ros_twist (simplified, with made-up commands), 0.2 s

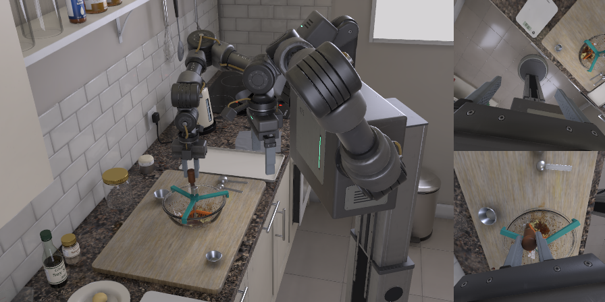R 429 -325 169, 1 0 -100, -94 35 -1, 26. L 302 137 464, 0 0 -100, 0 -100 0, 110. Base. Camera 578 1158 1063, -16 -86 -48, -98 21 -5

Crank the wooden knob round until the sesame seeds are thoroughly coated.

right_twist: {linear: {x: -0.155, y: 0.108, z: -0.001}, angular: {x: 0.00, y: 0.00, z: 0.00}}
right_gripper: {position: 0.000}
left_twist: {linear: {x: 0.000, y: 0.000, z: 0.000}, angular: {x: 0.00, y: 0.00, z: 0.00}}
left_gripper: {position: 0.110}
cmd_vel: {linear: {x: 0.000, y: 0.000}, angular: {z: 0.00}}
